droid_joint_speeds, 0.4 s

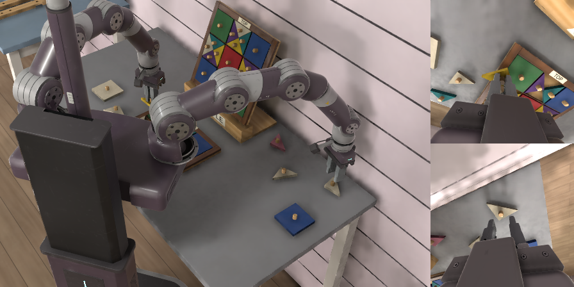R joints 58 69 8 63 0 39 -10, 333 -623 70, 0 0 -100, -75 -66 0, 32. L joints -16 50 35 61 -1 34 2, 509 58 78, 1 1 -100, -25 -97 -1, 12. Torso joints 822. Base. Camera -965 -590 1389, 69 19 -69, 28 -96 1

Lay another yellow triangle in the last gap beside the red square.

[0.00, 0.00, 0.00, 0.00, 0.00, 0.00, 0.00, 0.66, -0.50, -0.25, 0.19, 0.29, 0.00, -0.23, 0.38, 1.00, 0.000, 0.000, 0.000, 0.000]
